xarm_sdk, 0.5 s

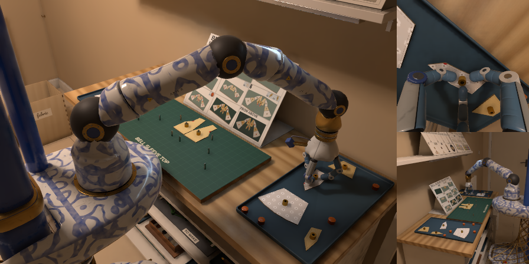R 571 -315 9, 0 0 -100, 99 10 0, 27, tips 0 -21 133, 19 11 133, -19 11 133. Base. Camera -213 -680 693, 55 63 -55, 75 -66 0
arm.set_servo_cartesian([570.6, -315.1, 8.8, -179.9, 0.2, 95.9])
arm.set_gripper_position(164)
arm.move_thumb(0.0, -21.4, 132.7)
arm.move_index(18.7, 11.0, 132.9)
arm.move_middle(-19.0, 11.3, 132.9)
base.move(0.0, 0.0, 0.0)

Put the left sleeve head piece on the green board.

arm.set_servo_cartesian([570.5, -314.9, 8.1, -179.9, 0.2, 95.9])
arm.set_gripper_position(85)
arm.move_thumb(0.0, -14.2, 132.7)
arm.move_index(12.2, 7.1, 133.0)
arm.move_middle(-12.4, 7.4, 133.0)
base.move(0.0, -0.1, 0.0)
